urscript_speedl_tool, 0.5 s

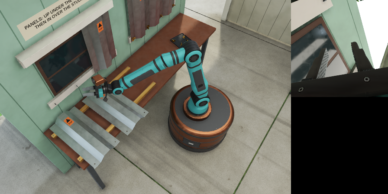R -449 1255 928, -97 -10 -23, 24 -18 -95, 46. Base. Camera 2289, -2 82 57, 100 3 0

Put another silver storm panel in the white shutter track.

speedl(in_tool([0.001, 0.216, -0.057, 0.36, 0.17, 0.86]), a=5)
rq_move(117)
set_base([0.000, 0.000, 0.000])
